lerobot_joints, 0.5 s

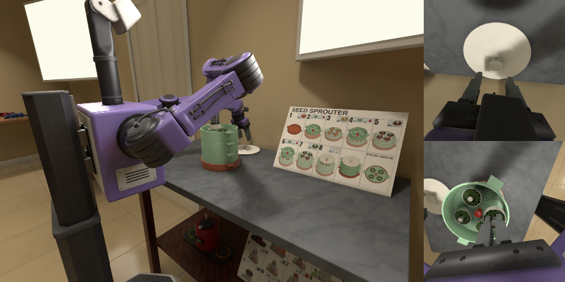R joints 123 19 81 90 -22 -113 -12, 454 -8 231, 0 0 -100, -88 -47 0, 11. L joints 98 3 73 38 -62 -81 -118, 732 77 82, 37 1 -93, -4 100 0, 53. Torso joints 644. Base. Camera -106 -715 396, 58 76 -28, 79 -61 -4
{"right_j1.pos": 123.0, "right_j2.pos": 18.5, "right_j3.pos": 80.8, "right_j4.pos": 89.5, "right_j5.pos": -21.9, "right_j6.pos": -112.9, "right_j7.pos": -12.0, "right_grip.pos": 12, "left_j1.pos": 97.8, "left_j2.pos": 3.2, "left_j3.pos": 72.6, "left_j4.pos": 38.3, "left_j5.pos": -62.1, "left_j6.pos": -80.8, "left_j7.pos": -118.5, "left_grip.pos": 57, "t1.pos": 644.4, "forward.pos": 0.0, "left.pos": 0.0, "turn_left.pos": 0.0}

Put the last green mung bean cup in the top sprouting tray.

{"right_j1.pos": 119.7, "right_j2.pos": 19.5, "right_j3.pos": 79.9, "right_j4.pos": 92.7, "right_j5.pos": -27.3, "right_j6.pos": -108.6, "right_j7.pos": -12.7, "right_grip.pos": 0, "left_j1.pos": 94.8, "left_j2.pos": 2.8, "left_j3.pos": 70.6, "left_j4.pos": 38.1, "left_j5.pos": -64.1, "left_j6.pos": -76.2, "left_j7.pos": -119.2, "left_grip.pos": 57, "t1.pos": 644.3, "forward.pos": 0.0, "left.pos": 0.0, "turn_left.pos": 0.0}
